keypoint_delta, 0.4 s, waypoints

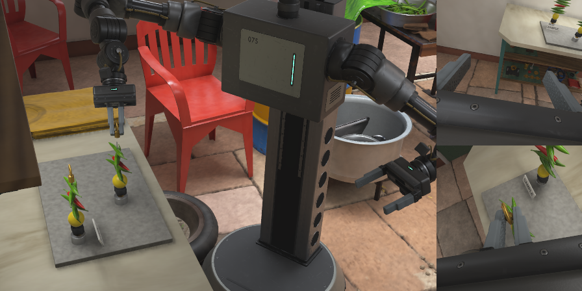R -251 803 1401, 11 69 -71, -99 0 -15, 13. L 389 844 1186, -89 30 -35, -36 5 93, 110. Camera 1040, 1 52 86, 100 -2 0

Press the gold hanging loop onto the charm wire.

R499506490488500498513500502 L500500500
